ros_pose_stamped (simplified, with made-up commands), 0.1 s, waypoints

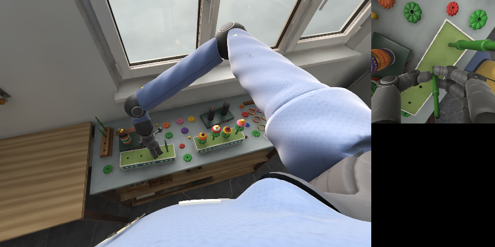R 539 61 841, 0 1 -100, -91 -42 -1, 3, tips 0 -15 159, 15 10 159, -15 12 160. Base. Head -15 55. Camera 127 -22 1653, 55 -15 -82, -26 -97 0
pose: {position: {x: 0.5393, y: 0.0607, z: 0.8409}, orientation: {x: -0.842, y: 0.539, z: 0.000, w: 0.003}}
gripper: {position: 0.0029}
thumb: {thumb_x: 0.0000, thumb_y: -0.0147, thumb_z: 0.1586}
index: {index_x: 0.0152, index_y: 0.0098, index_z: 0.1595}
middle: {middle_x: -0.0152, middle_y: 0.0118, middle_z: 0.1601}
base: {forward: 0.0000, left: 0.0000, turn_left: 0.000}
head: {pan: -0.262, tilt: 0.960}

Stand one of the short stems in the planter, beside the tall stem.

pose: {position: {x: 0.5400, y: 0.0611, z: 0.8194}, orientation: {x: -0.842, y: 0.539, z: 0.000, w: 0.003}}
gripper: {position: 0.0011}
thumb: {thumb_x: 0.0000, thumb_y: -0.0127, thumb_z: 0.1572}
index: {index_x: 0.0152, index_y: 0.0093, index_z: 0.1590}
middle: {middle_x: -0.0152, middle_y: 0.0083, middle_z: 0.1585}
base: {forward: 0.0001, left: 0.0007, turn_left: 0.000}
head: {pan: -0.260, tilt: 0.959}
